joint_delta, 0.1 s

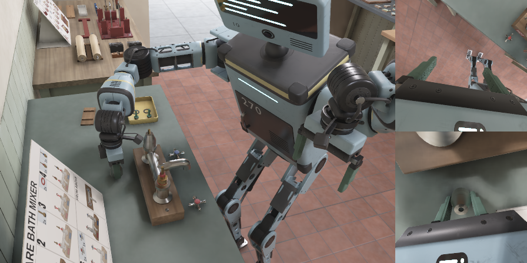R joints 108 35 -94 82 -94 81 65, 573 -209 17, 0 1 -100, 29 96 1, 42. L joints 25 123 28 118 132 -95 39, 339 351 342, 0 0 -100, 0 -100 0, 110. Torso joints 418. Base. Camera 900 587 850, -51 -60 -62, -79 62 5

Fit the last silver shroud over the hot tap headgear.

R505501503503503506501495 B500500500
